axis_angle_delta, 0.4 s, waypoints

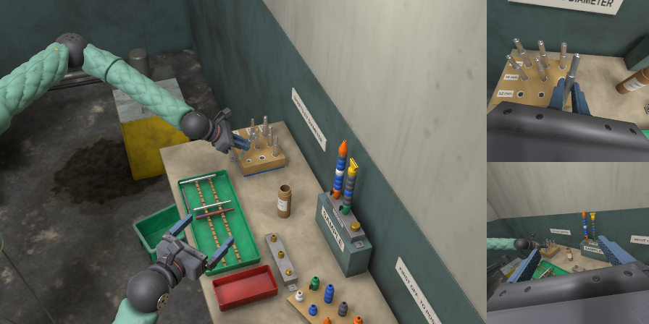R 768 -45 422, 57 82 -7, 82 -57 2, 110. L 855 544 140, 78 18 -60, 17 -98 -8, 15. Base. Camera 861 -853 1459, -1 71 -71, 100 -1 -2

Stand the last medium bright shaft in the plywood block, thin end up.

right position: 0.0 -0.1 0.0; rotation: -0.23 0.97 -0.11 0.1
left position: 0.5 0.3 0.1; rotation: -0.09 -0.91 -0.41 2.4; gripper: 0.0
base: 0.0 0.0 0.0
